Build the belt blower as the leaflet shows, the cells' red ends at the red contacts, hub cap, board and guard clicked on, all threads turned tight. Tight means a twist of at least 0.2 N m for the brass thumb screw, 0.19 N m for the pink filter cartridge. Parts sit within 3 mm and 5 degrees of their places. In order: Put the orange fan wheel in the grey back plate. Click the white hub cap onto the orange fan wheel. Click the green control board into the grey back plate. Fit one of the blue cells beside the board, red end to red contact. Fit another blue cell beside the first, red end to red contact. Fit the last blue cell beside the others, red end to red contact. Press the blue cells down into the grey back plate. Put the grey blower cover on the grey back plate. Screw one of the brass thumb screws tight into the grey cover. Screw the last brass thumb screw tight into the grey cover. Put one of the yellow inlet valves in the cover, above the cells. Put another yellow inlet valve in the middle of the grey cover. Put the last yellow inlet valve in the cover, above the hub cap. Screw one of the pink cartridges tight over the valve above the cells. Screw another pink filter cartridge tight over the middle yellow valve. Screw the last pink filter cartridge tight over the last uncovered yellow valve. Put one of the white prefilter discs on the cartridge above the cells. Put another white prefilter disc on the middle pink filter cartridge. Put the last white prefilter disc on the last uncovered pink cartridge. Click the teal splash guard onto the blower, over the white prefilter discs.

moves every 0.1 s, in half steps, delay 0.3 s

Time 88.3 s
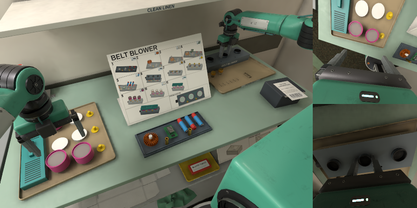C544 R593643493500600500590500543039e643577415 L427611323500600500585500553110e415568232

R502436495e499472498
R511438472e525470492
R524462439e564478480
R537484413498500501500
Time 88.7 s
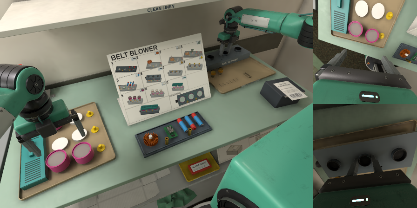C544 R593639493500600500590500543039e643575415 L427611324500600500585500553110e415568232

R543494401
R544496394
R543498392
R543494392
